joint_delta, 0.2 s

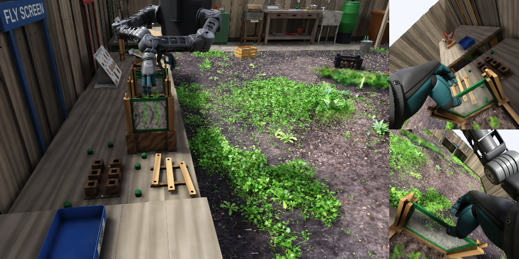R joints 77 4 -81 75 113 -72 -68, 424 171 1038, -3 11 -99, -66 75 10, 37, tips 15 21 124, 23 74 125, 6 72 125, -10 41 61. L joints 73 25 -63 50 27 -76 65, 776 335 1040, 6 8 -100, -75 -66 -10, 38, tips 15 -22 124, 24 -75 125, 7 -75 125, -10 -42 59. Torso joints 403. Base. Camera 1667 1152 1481, -75 -47 -47, -54 84 2

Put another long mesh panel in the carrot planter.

R517537495566488543592504t499498500i500501500m500503500r500499504 L491544509581530490454502t500503500i500501500m500501500r500501505 B500500500
